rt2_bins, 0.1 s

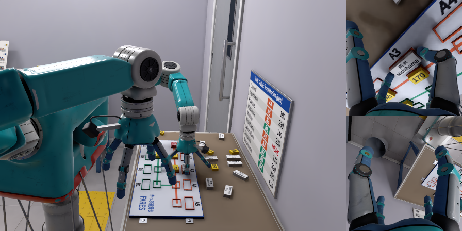R 368 -330 1118, 0 0 -100, 22 98 0, 126, tips 0 -73 123, 72 0 123, 0 72 123, -72 0 123. L 446 173 845, 1 0 -100, 12 -99 0, 63, tips 0 38 123, 91 0 113, 0 -38 123, -91 0 113. Base. Camera 480 -838 1435, -8 93 -35, 99 10 3

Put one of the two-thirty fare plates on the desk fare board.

0 128 128 128 128 128 128 0 128 128 128 128 128 128 128 128 128 128 128 128 128 128 128 128 128 128 124 128 128 128 128 128 128 128 128 128 128 128 128 128 128 128
